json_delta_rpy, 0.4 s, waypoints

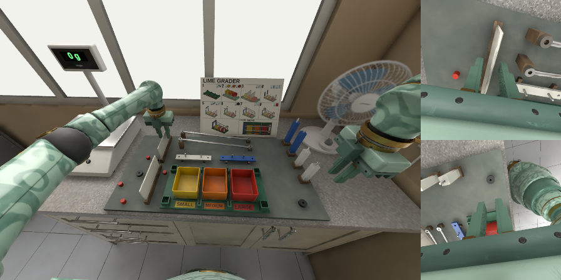R 343 -319 212, 0 0 -100, -100 0 0, 16. L 603 238 94, 0 0 -100, 0 -100 0, 26. Base. Camera 128 3 532, 72 3 -70, 4 -100 0

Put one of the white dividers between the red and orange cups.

{"right": {"position": {"x": -0.1, "y": 0.0, "z": 0.0}}, "left": {"position": {"x": -0.4, "y": 0.2, "z": -3.2}, "rotation": {"roll": -0.2, "pitch": 0.1, "yaw": 0.2}}, "base": {"forward": 0.2, "left": -0.2, "turn_left": 0.0}}
